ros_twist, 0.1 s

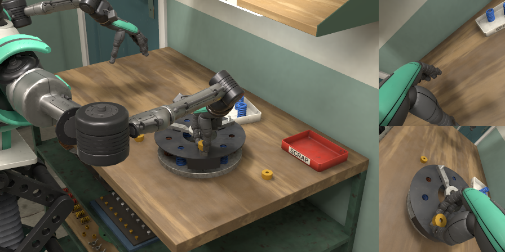R 427 -346 95, -1 -1 -100, 27 96 -1, 18, tips 15 30 124, 24 63 125, 5 63 125, -10 43 56, -22 42 51. L 485 153 149, 0 0 -100, -100 0 0, 96, tips 15 12 123, 21 -106 124, 4 -106 125, -13 -107 122, -28 -104 102. Base. Camera -244 -1310 796, 48 73 -48, 84 -55 0

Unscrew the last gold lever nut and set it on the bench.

right_twist: {linear: {x: 0.000, y: -0.003, z: 0.007}, angular: {x: -0.02, y: -0.01, z: 2.25}}
right_gripper: {position: 0.003}
right_thumb: {thumb_x: 0.000, thumb_y: 0.000, thumb_z: 0.000}
right_index: {index_x: 0.000, index_y: 0.000, index_z: 0.000}
right_middle: {middle_x: 0.000, middle_y: 0.000, middle_z: 0.000}
right_ring: {ring_x: 0.000, ring_y: 0.000, ring_z: 0.000}
right_little: {little_x: 0.000, little_y: 0.000, little_z: 0.000}
left_twist: {linear: {x: 0.000, y: 0.000, z: 0.000}, angular: {x: 0.00, y: 0.00, z: 0.00}}
left_gripper: {position: 0.096}
left_thumb: {thumb_x: 0.000, thumb_y: 0.000, thumb_z: 0.000}
left_index: {index_x: 0.000, index_y: 0.000, index_z: 0.000}
left_middle: {middle_x: 0.000, middle_y: 0.000, middle_z: 0.000}
left_ring: {ring_x: 0.000, ring_y: 0.000, ring_z: 0.000}
left_little: {little_x: 0.000, little_y: 0.000, little_z: 0.000}
cmd_vel: {linear: {x: 0.000, y: 0.000}, angular: {z: 0.00}}
